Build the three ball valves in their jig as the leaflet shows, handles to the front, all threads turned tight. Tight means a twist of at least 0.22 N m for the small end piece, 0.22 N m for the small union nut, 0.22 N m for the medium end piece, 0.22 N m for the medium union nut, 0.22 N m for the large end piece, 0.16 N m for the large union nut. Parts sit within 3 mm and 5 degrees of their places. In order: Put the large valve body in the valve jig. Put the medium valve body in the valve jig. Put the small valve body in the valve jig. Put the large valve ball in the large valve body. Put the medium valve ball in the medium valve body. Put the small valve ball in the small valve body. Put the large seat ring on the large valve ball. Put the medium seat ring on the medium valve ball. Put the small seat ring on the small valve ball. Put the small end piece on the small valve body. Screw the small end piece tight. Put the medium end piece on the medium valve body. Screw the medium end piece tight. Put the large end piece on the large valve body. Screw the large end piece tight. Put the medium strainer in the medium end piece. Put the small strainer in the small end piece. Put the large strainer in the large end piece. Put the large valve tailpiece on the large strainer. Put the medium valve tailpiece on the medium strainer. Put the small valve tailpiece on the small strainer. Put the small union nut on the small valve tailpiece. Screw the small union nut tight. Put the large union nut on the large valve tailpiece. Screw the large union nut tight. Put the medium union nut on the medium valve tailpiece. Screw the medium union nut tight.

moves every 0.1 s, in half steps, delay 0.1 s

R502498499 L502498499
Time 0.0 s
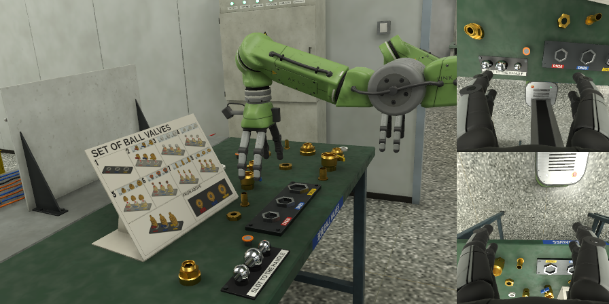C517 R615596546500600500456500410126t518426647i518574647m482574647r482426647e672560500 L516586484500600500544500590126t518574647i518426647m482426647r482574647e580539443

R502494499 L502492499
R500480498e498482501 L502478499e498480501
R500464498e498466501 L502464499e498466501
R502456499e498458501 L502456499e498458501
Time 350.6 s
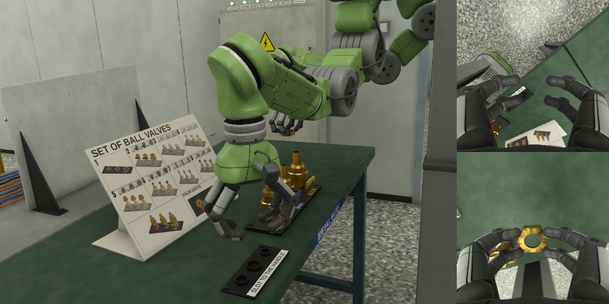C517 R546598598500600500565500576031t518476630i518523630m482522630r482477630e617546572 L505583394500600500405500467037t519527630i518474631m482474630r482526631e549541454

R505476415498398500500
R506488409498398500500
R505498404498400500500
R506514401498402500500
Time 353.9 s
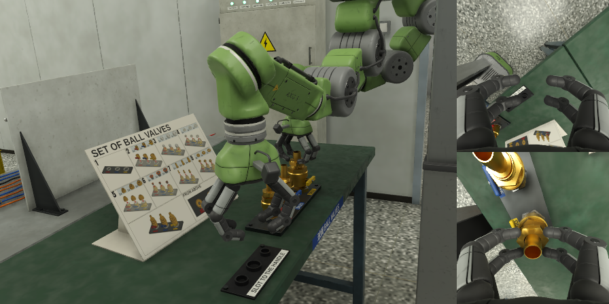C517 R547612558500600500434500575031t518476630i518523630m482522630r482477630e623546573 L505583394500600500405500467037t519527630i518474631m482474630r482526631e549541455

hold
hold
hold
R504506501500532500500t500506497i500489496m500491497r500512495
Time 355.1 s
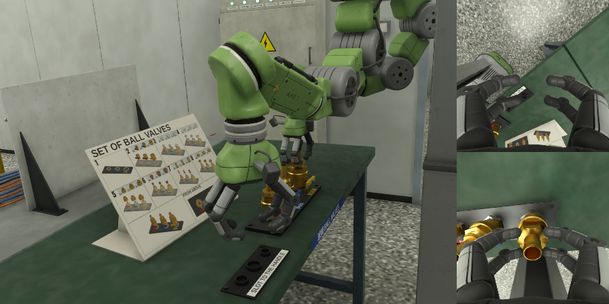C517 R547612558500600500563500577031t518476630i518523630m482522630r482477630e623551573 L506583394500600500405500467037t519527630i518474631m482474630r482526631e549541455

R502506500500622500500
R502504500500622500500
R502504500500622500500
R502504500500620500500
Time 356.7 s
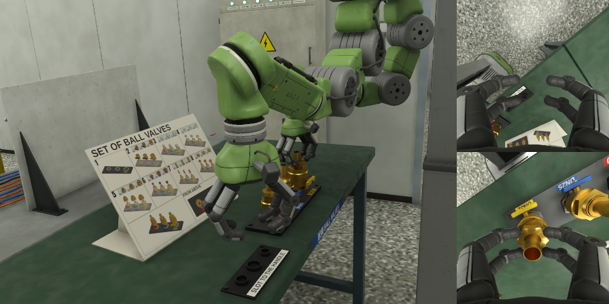C517 R547612558500600500413500452031t518476630i518523630m482522630r482477630e622563573 L505583394500600500405500467037t519527630i518474631m482474630r482526631e549541455

R503500503500614500500
R503500503500582500500
R501500502500546500500
R502500500500520500500
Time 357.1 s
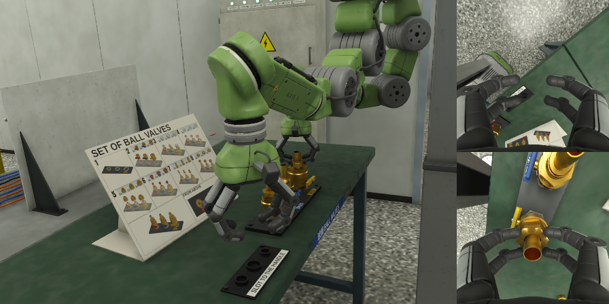C517 R547612558500600500402500519031t518476630i518523630m482522630r482477630e621565573 L505583394500600500405500467037t519527630i518474631m482474630r482526631e549541455

hold
hold
hold
R501500502500498500500t500503498i500494498m500495498r500506498
R501500502498496500500t500500499i500499500m500499500r500501500
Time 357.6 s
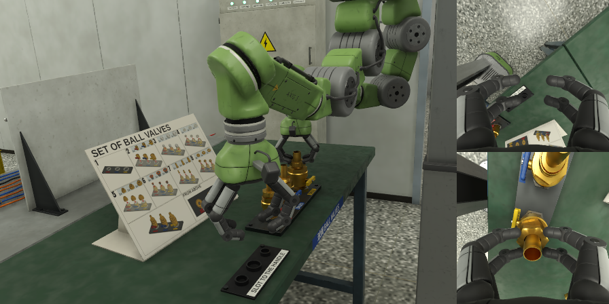C517 R547612558500600500403500524031t518476630i518523630m482522630r482477630e621565573 L505583394500600500405500467037t519527630i518474631m482474630r482526631e549541455

R501500502500496500500t500499500i500501500m500501500r500499500
R504500501500492500500t500498500i500502500m500502500r500498500
R504500501500472500500t500497500i500503500m500503500r500497500
R502500500498448500500t500496500i500504500m500504500r500496500
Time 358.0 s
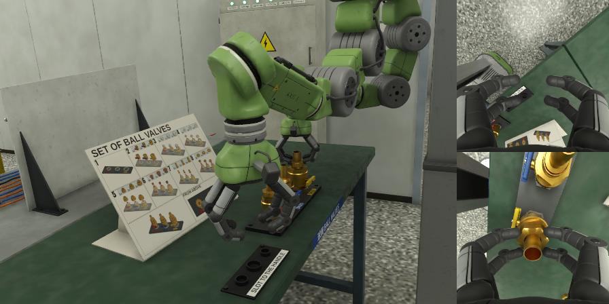C517 R547612558500600500402500518034t518474630i518524630m482523630r482476630e621565573 L505583394500600500405500467037t519527630i518474631m482474630r482526631e549541455

R502502500500420500500t500495500i500506500m500507500r500494500
R502504500500400500500
R502504499500388500500
R502504500498386500500t500499501i500502500m500502501e502486500
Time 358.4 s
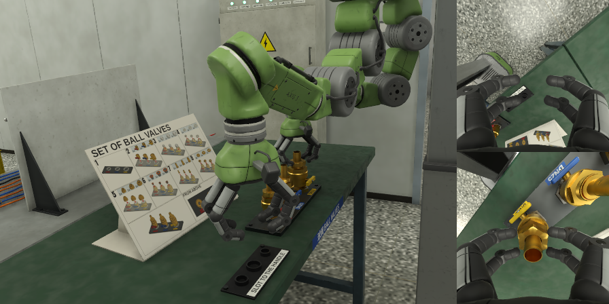C517 R547613558501600500409501458044t518469630i518530630m482530630r482470631e622564573 L505583394500600500405500467037t519527630i518474631m482474630r482526631e549541455

R501504502498386500500t500500501
R501504502500388500500
R502502500500388502500
R502502500500386500500
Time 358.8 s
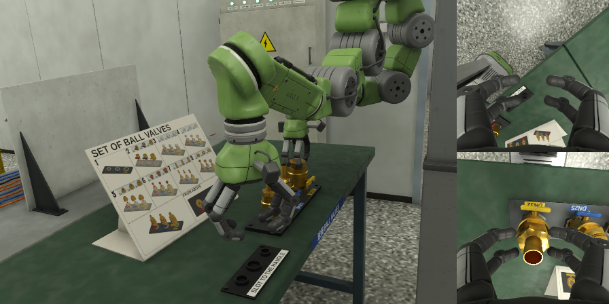C517 R547614558501600501470501405046t518469631i518531630m482531631r482470631e622561573 L505583394500600500405500467037t519527630i518474631m482474630r482526631e549541455

R502500500500386500500
R502498500500386500500
R502498500500386500500
R502500500498388500500
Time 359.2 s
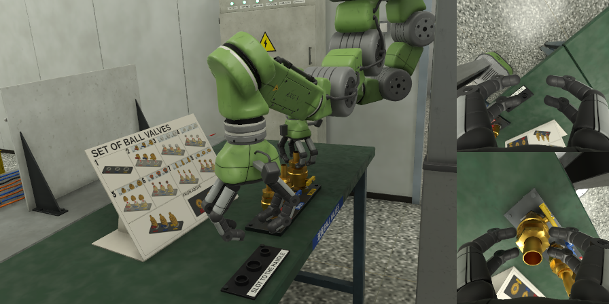C517 R547614558500600501551501414046t518469631i518531630m482531631r482470631e622559573 L505583394500600500405500467037t519527630i518474631m482474630r482526631e549541455

R503500503498388500500
R501500502500386502500
R502500500500386502500
R502500500500386500500
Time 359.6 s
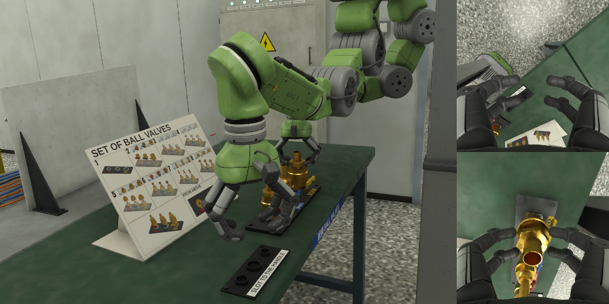C517 R547614558500600500598500479046t518469631i518531630m482531631r482470631e623557573 L505583394500600500405500467037t519527630i518474631m482474630r482526631e549541455

R503498503500388500500
R501498502500386500500
R502500500500386500500e500480500
R502500500500386500500
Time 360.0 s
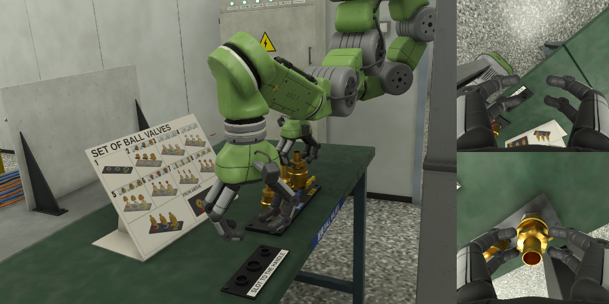C517 R547614558500600500581500558046t518469631i518531630m482531631r482470631e623555573 L505583394500600500405500467037t519527630i518474631m482474630r482526631e549541455

R502500500498388500500
R501498502498388500500
R501498502500386502500
R502500500500394502500
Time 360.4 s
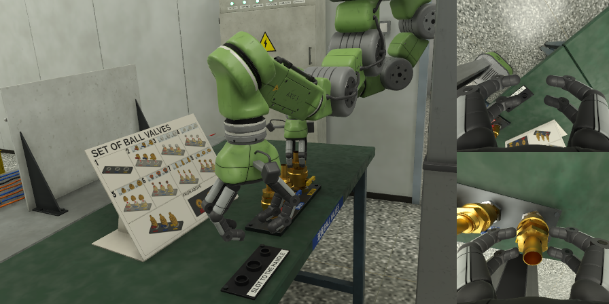C517 R547614558500600500512500599046t518469631i518531630m482531631r482470631e623551573 L505583394500600500405500467037t519527630i518474631m482474630r482526631e549541455

R502500500500432500500
hold
hold
hold
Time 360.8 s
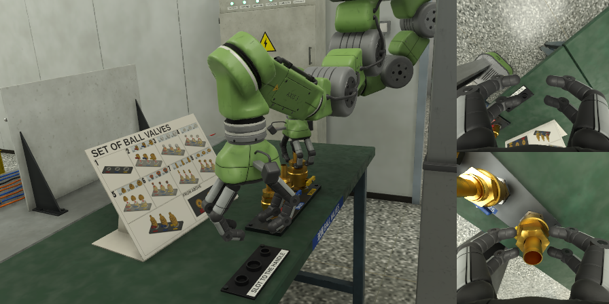C517 R547614558500600500472500596046t518469631i518531630m482531631r482470631e623550573 L505583394500600500405500467037t519527630i518474631m482474630r482526631e549541455

Rt500506500i500495500m500494500r500505500
Ri500489500m500490500
R502500500500502500500t500506500i500490500m500495500r500505500
Ri500495500m500495500r500505500
R502500500500502500500t500502500i500501500m500497500r500505500
